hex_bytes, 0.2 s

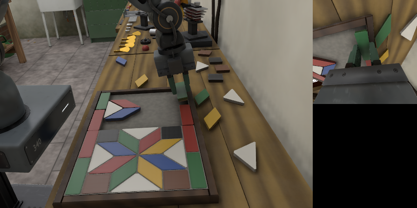R 44 324 649, 17 98 0, 98 -17 1, 25. Camera 365, -3 50 87, 100 6 0

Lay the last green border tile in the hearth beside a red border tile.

80E7FA83F823811804CC7
